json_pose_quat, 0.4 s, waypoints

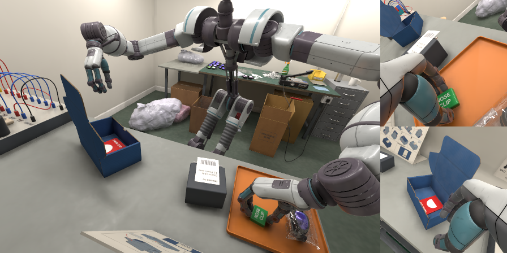R 649 -201 205, -16 20 -97, 75 66 1, 40, tips 22 28 154, 29 88 155, 6 88 155. L 523 554 25, 0 0 -100, -23 97 0, 39, tips 22 -27 154, 30 -86 155, 6 -86 155. Base. Camera 918 604 491, -62 -59 -51, -72 69 9
{"right": {"position": [0.649, -0.201, 0.205], "rotation": [0.117, -0.405, -0.905, -0.058], "gripper": 0.040, "thumb": [0.022, 0.028, 0.154], "index": [0.029, 0.088, 0.155], "middle": [0.006, 0.088, 0.155]}, "left": {"position": [0.523, 0.554, 0.025], "rotation": [0.002, -0.116, 0.993, 0.002], "gripper": 0.039, "thumb": [0.022, -0.027, 0.154], "index": [0.030, -0.086, 0.155], "middle": [0.006, -0.086, 0.155]}, "base": [0.000, 0.000, 0.000]}

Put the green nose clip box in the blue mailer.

{"right": {"rotation": [0.116, -0.400, -0.908, -0.057]}, "left": {"position": [0.523, 0.553, 0.025], "rotation": [0.002, -0.121, 0.993, 0.002], "gripper": 0.023, "thumb": [0.023, -0.041, 0.150], "index": [0.030, -0.080, 0.153], "middle": [0.006, -0.083, 0.153]}, "base": [0.000, 0.000, -0.001]}
